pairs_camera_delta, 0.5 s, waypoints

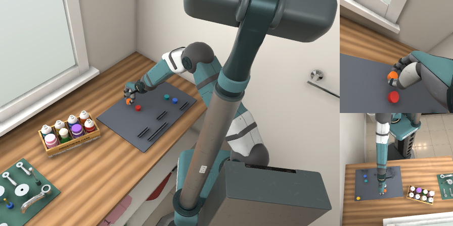R -200 -64 1318, -25 69 68, -45 -70 55, 20, tips 16 28 124, 24 63 126, 6 63 125. Base. Camera 1013, 11 -66 -75

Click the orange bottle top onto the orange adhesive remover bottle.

position x=-93 y=+10 z=-106 rotation rx=+1.2 ry=-7.1 rz=-8.2 grip=-15 thumb thumb_x=+1 thumb_y=+10 thumb_z=-3 index index_x=-1 index_y=-6 index_z=-1 middle middle_x=+0 middle_y=-5 middle_z=-2 | base forward=+0 left=+0 turn_left=+0.0
